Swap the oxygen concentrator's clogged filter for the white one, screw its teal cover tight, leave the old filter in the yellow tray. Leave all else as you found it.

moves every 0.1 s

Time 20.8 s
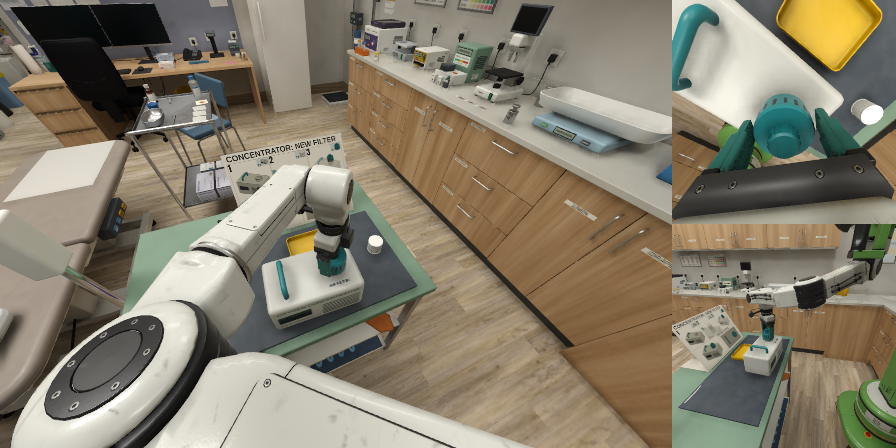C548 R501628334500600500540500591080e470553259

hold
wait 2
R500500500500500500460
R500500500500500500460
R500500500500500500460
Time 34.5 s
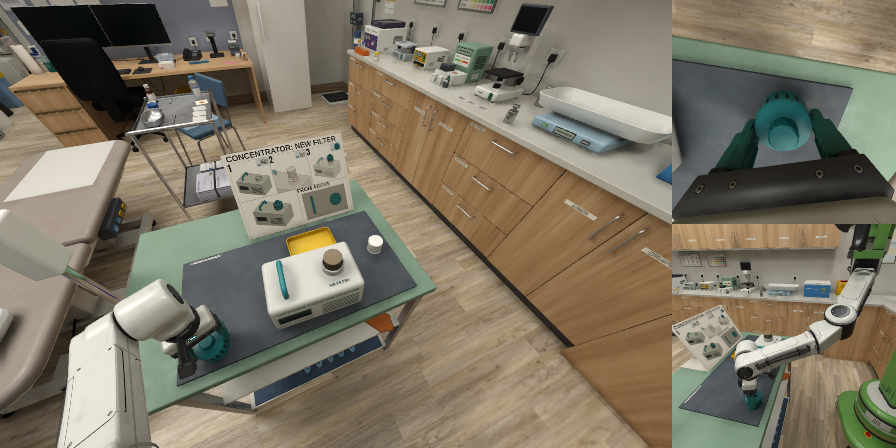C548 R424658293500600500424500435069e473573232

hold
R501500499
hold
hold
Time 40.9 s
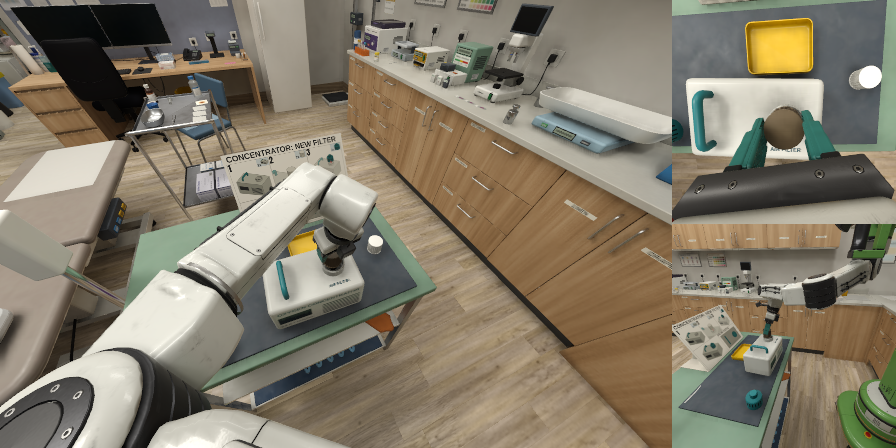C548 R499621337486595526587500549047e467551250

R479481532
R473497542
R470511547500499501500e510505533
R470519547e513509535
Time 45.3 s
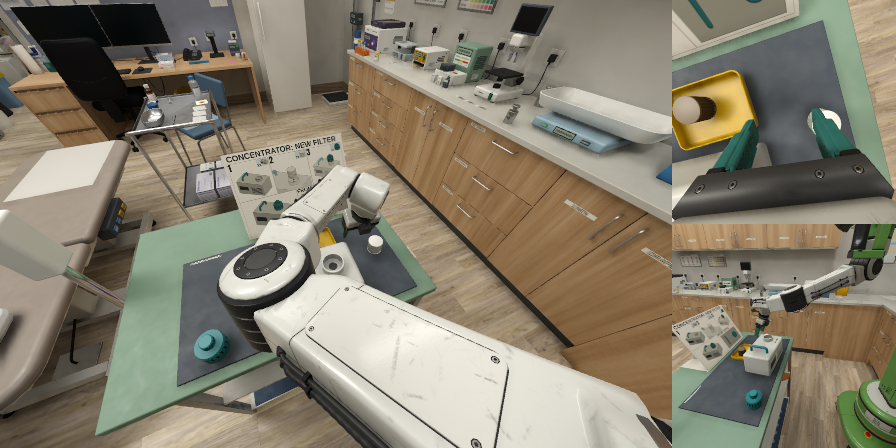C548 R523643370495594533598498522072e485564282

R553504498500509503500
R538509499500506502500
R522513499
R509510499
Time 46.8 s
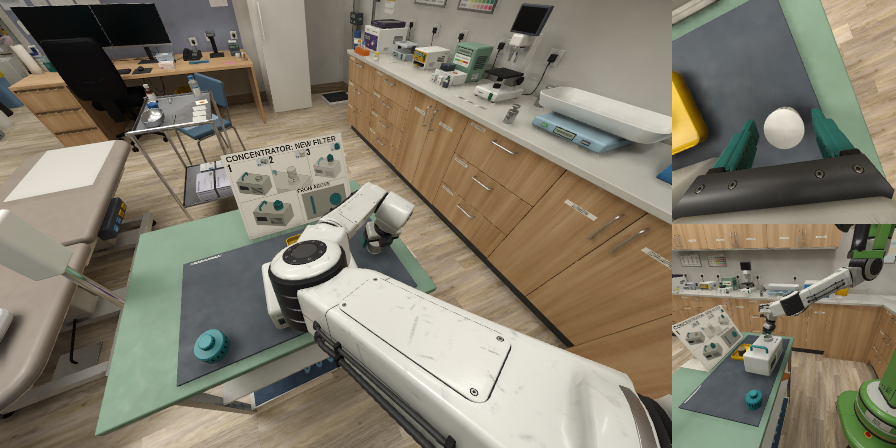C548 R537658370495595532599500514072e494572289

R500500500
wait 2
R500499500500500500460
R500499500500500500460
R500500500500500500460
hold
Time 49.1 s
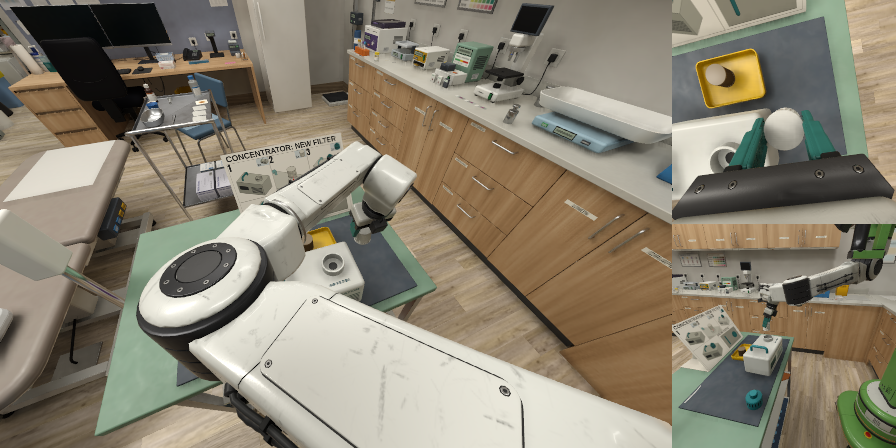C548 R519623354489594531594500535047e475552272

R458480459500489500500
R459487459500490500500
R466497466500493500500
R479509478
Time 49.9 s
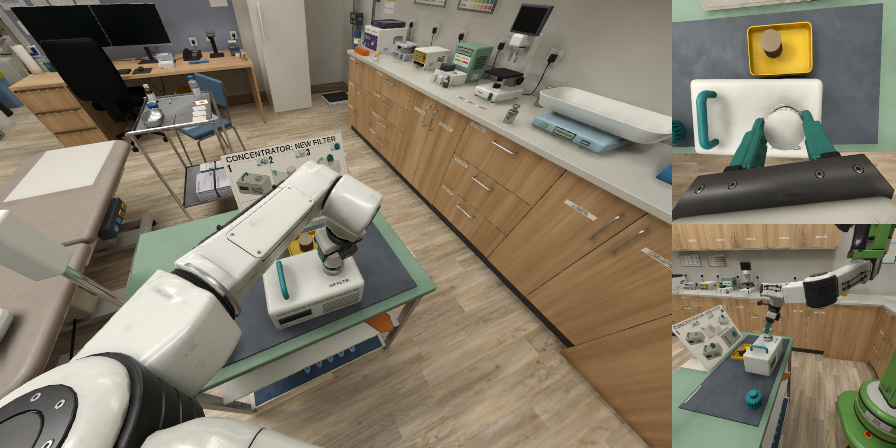C548 R500621335484594529588500548047e467549249

hold
R500504500
R500509500
R500512500
R500512500
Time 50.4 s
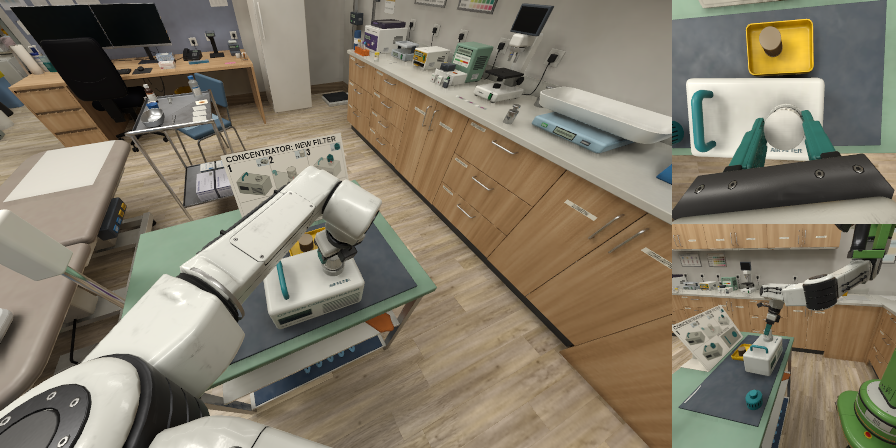C548 R500624335484594529588500548047e467551249

R500511500
R500510500
R500506500
hold
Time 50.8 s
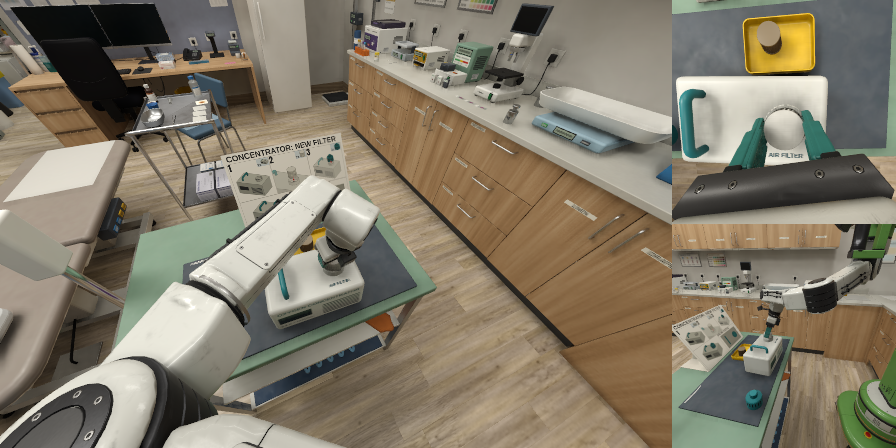C548 R500628335484594529588500548047e468554249

hold
R500501499500500500525
hold
hold
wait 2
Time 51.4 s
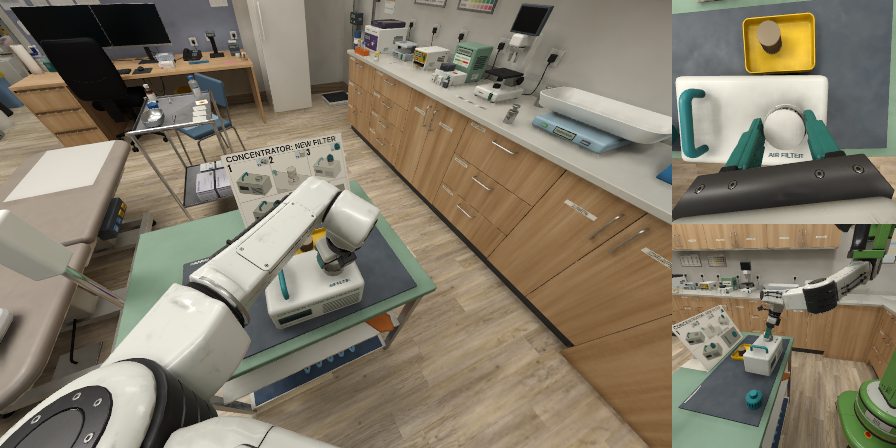C548 R500628335484594529588500548058e468554249

hold
hold
hold
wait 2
R500488500500500500518
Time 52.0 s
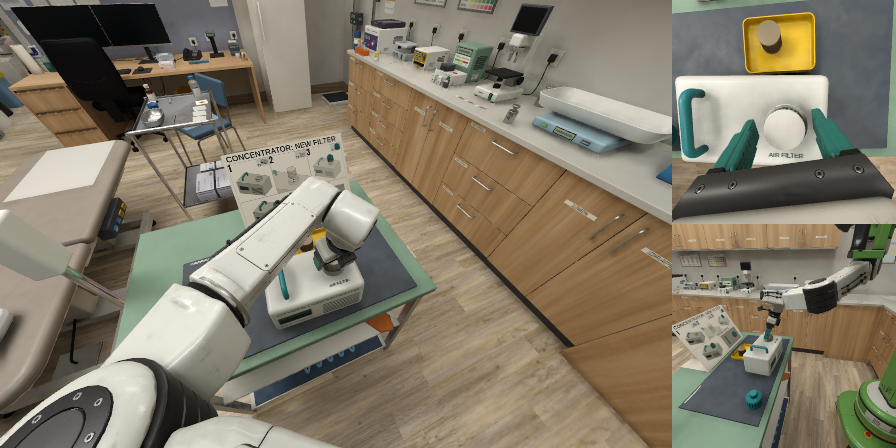C548 R500628335484594529588500548072e468554249

R498476499500499500500
R485469492502492498500
R471470484503483495500
R460481479505470491500
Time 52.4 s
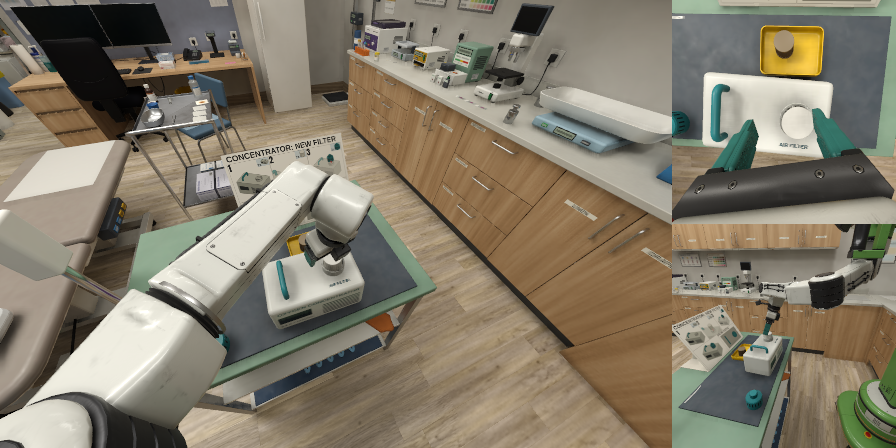C548 R494617332484594529581496558078e466549242

R457493477507460488500e500511457
R459502477508455486500e504519460
R461504479508453486500e506521464
R462505480508453486500e508522469
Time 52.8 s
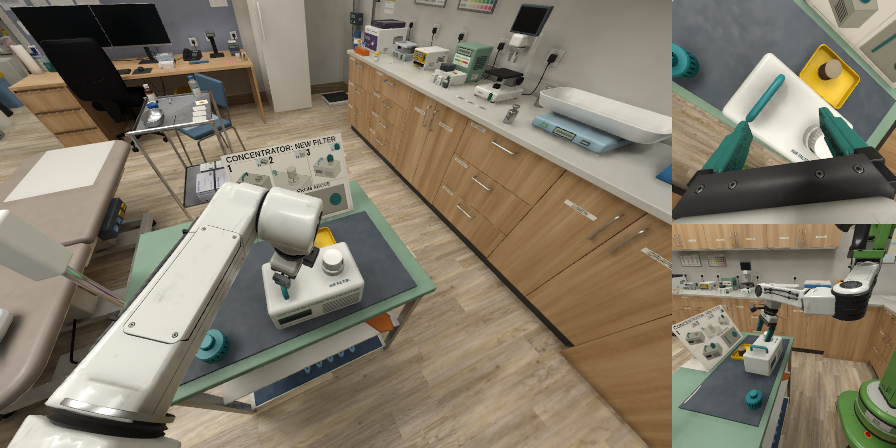C548 R476616323484594529529477593090e467555226

R463505479508453486500e509522472
R463505479508453486500e510522475
R463505480507453486500e510520480
R463505479505453486500e509516487
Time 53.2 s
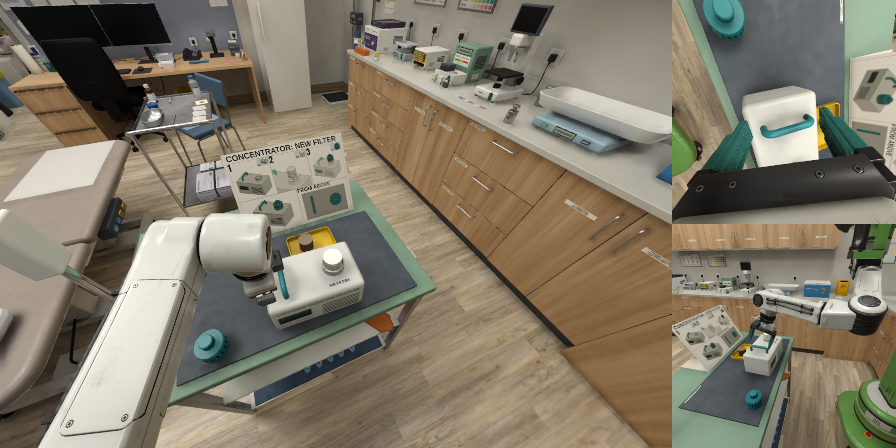C548 R460618314485595528458468585090e471564215

R463505478503453485500e507513493
R464507478501453485500e504510499
R465509478499452486500e502507503
R466511479498452487500e500505508
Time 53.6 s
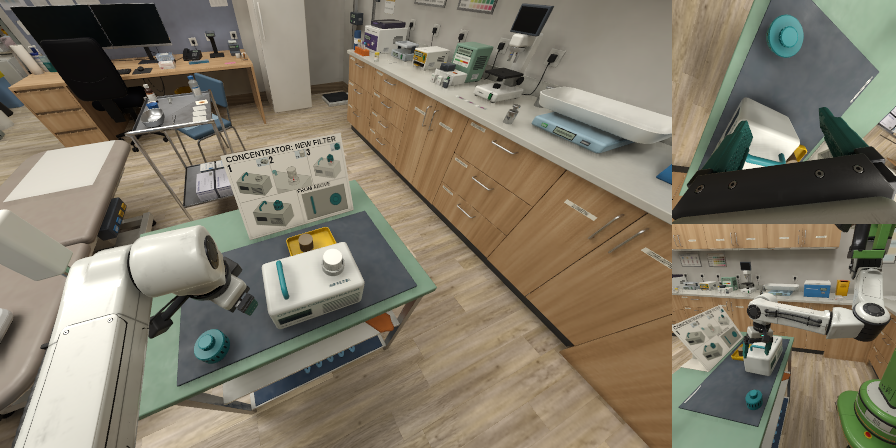C548 R445621305489597520408482536090e473569214

R466514479497452488500e500505510
R467519479496451489500e500507514
R470525480495452490500e499506517
R474535482493457492500e500507521
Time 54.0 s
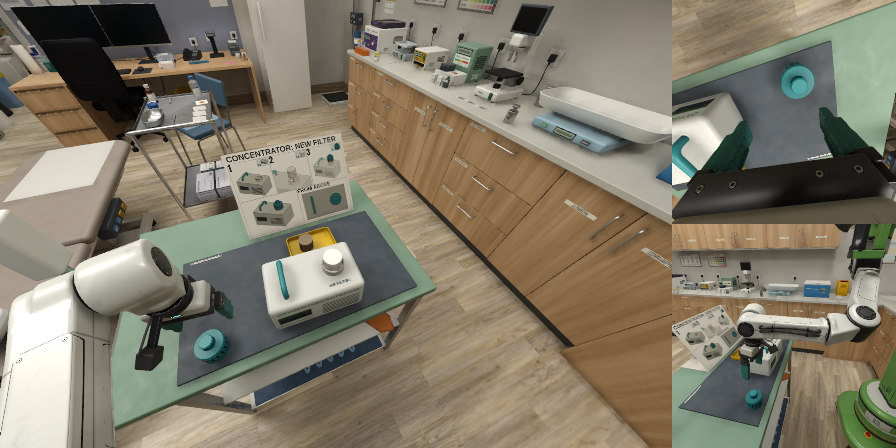C548 R430629297496600509406499467090e473571219

R478542485492464494500e501508525
R487539491494477497500e503509520
R494528496498490499500e503508512
R498514499
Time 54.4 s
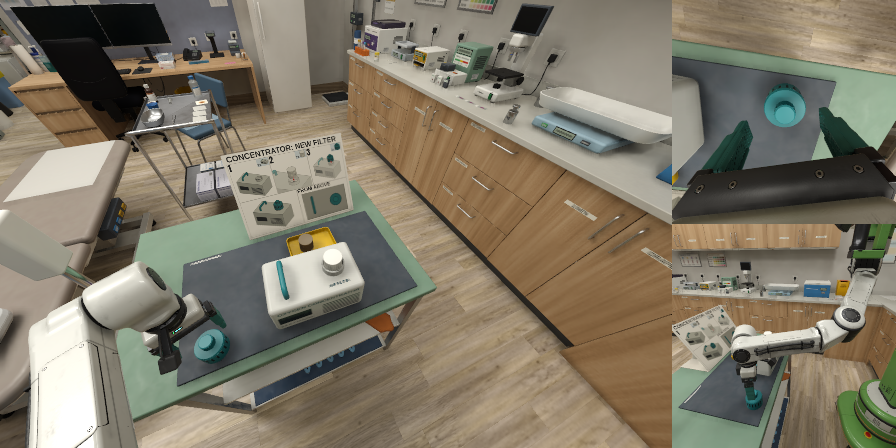C548 R424645293501600500424501435090e474575227

R500504500500500501500
hold
hold
hold
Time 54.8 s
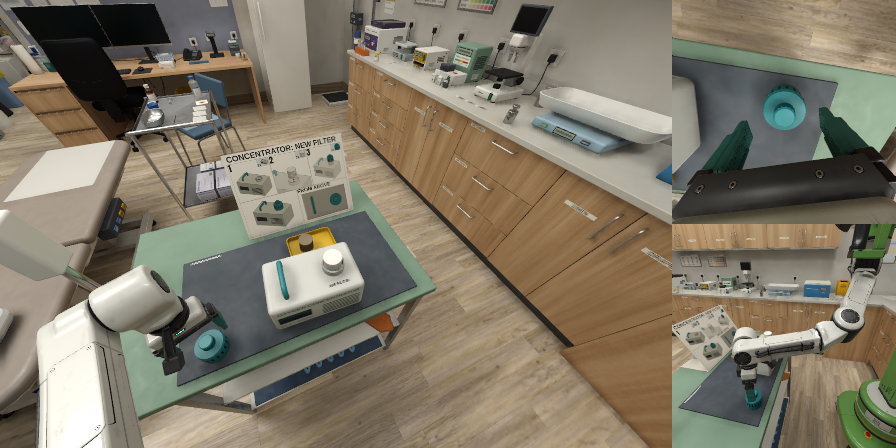C548 R424646293500600500424500435090e474576227

R499509500500500500497
R499520500
R500528500
R501530500
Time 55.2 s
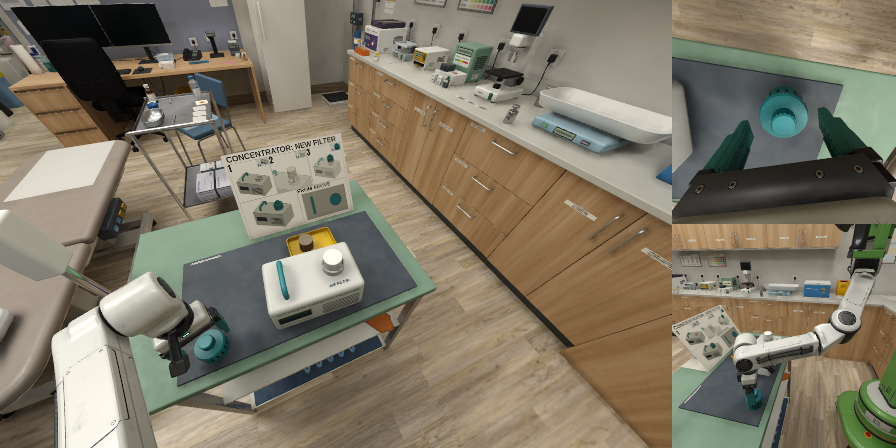C548 R424653293500600500424500435087e475578230

R500525499
R500517499
R500507500
hold
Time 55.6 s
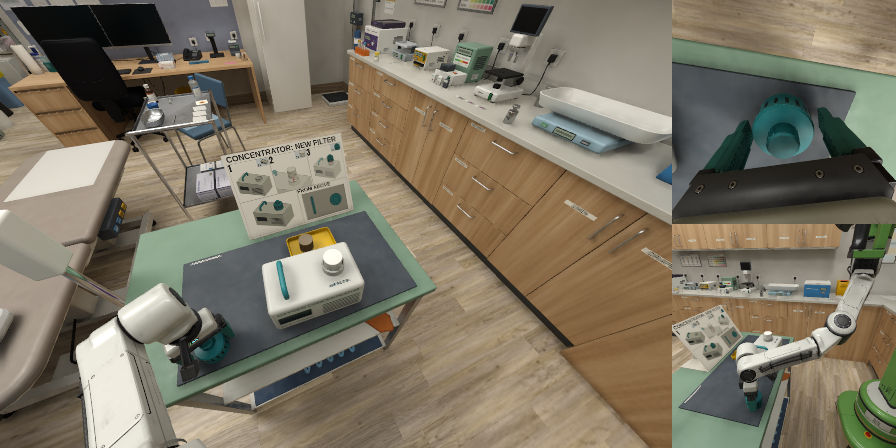C548 R424661292500600500424500435087e477581232

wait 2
R500500500500500500460
R500500500500500500460
R500500500500500500460
hold
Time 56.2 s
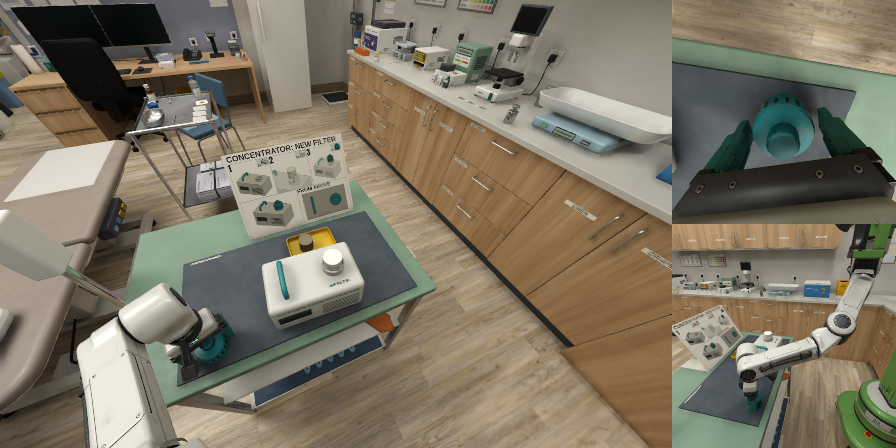C548 R424661292500600500424500435087e477581232

hold
R501499500500500500460
R501499500500500500460
R500500500500500500490
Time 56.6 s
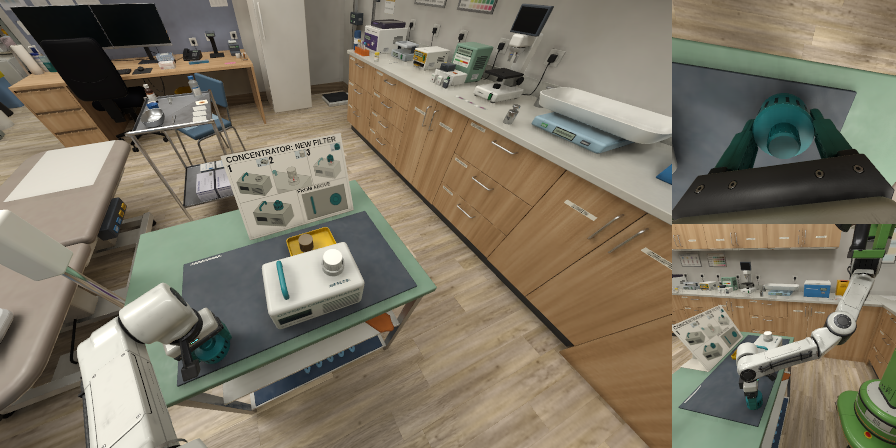C548 R424661293500600500424500435069e477581232

R500494500500500500490
R500482500500500500490
R502466501500496500500e493488488
R506451504500490500500e491483485
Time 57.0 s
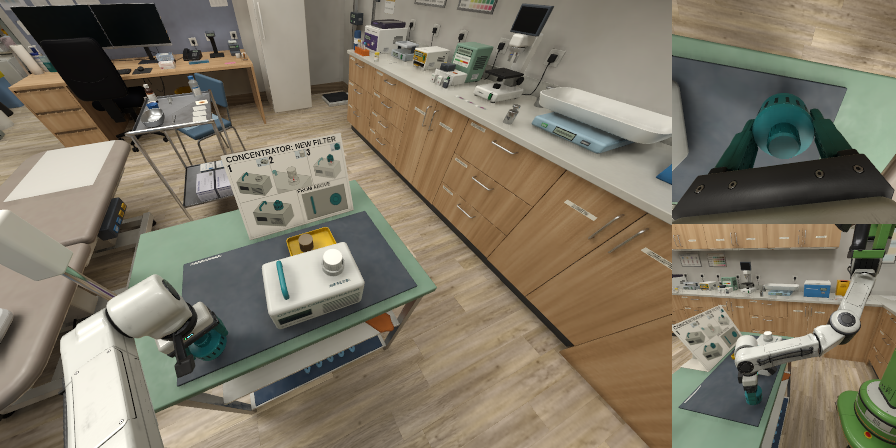C548 R424651293499600500427500432069e475579230

R513443507500482500500e491483486
R522442512500474499500
R531447517500467499500
R539455522500464499500
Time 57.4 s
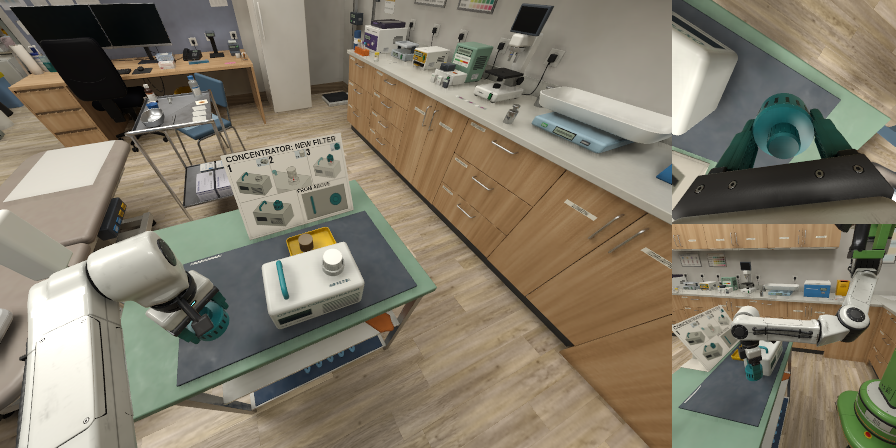C548 R435628298499600500459500409069e473574225

R546463526500463500500
R550471529500462500500e499500513
R553478531500462499500e494488515
R555482531500462499500e490479517
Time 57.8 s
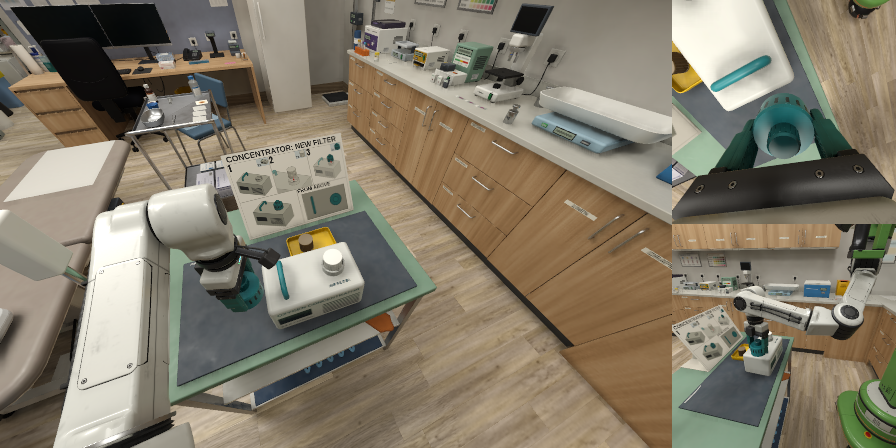C548 R456617310499600500512500401069e472573229

R557484531500462499500e490477522
R557485531500462499500e494484527
R556486532500463499500e497487533
R557489532500464500500e501494537
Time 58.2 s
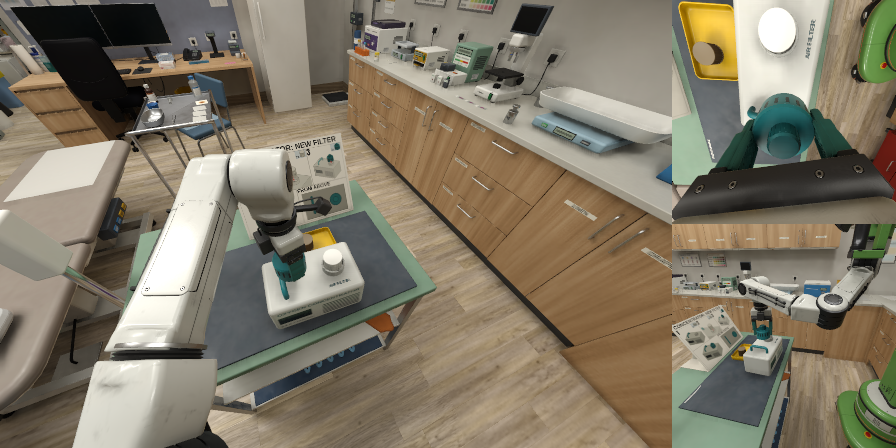C548 R480611323500600499562500421069e470565240

R556496531500468500500e506503539
R553505530501475500500e511512538
R541514523501484500500e512515529
R524519513500492500500e510514515
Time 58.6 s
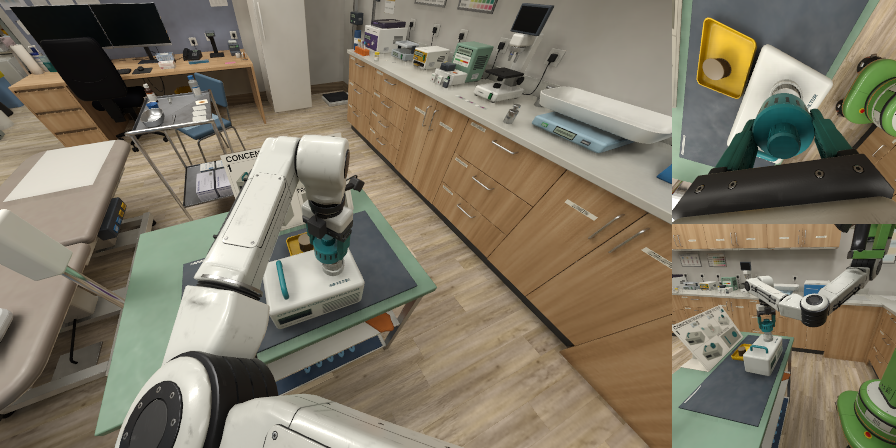C548 R499614333499600500583500445069e473568255

R509517505e506510504
R503509501e502505500
hold
hold
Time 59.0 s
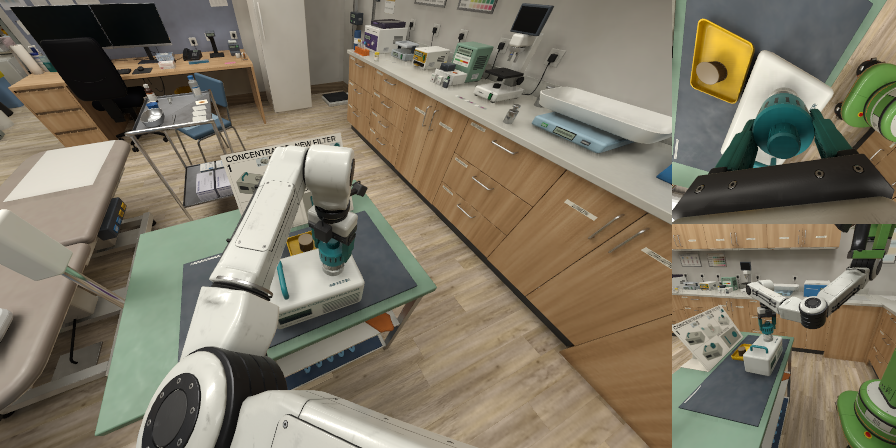C548 R501618334500600500584500445069e475571256

hold
hold
hold
R499499500
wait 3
